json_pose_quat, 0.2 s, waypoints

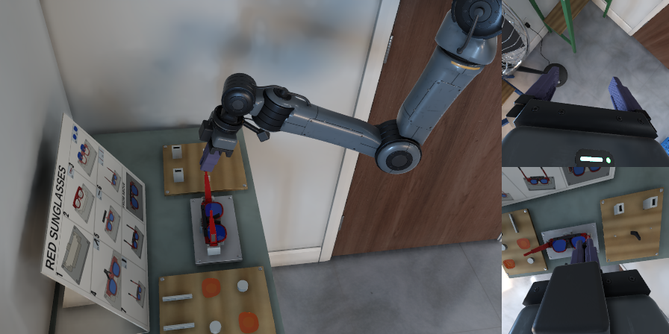R 338 -650 989, 24 -24 -94, -70 -71 1, 7. L 476 47 1015, -10 -51 -85, -97 25 -3, 94. Base. Camera 951 -109 1811, -58 -40 -71, -60 80 4
{"right": {"position": [0.338, -0.650, 0.989], "rotation": [0.069, 0.912, -0.372, 0.160], "gripper": 0.007}, "left": {"position": [0.476, 0.047, 1.015], "rotation": [0.205, 0.585, -0.764, 0.179], "gripper": 0.094}, "base": [0.000, 0.000, 0.000]}

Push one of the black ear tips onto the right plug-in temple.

{"right": {"position": [0.338, -0.650, 0.984], "gripper": 0.000}, "left": {"position": [0.476, 0.046, 1.015]}}
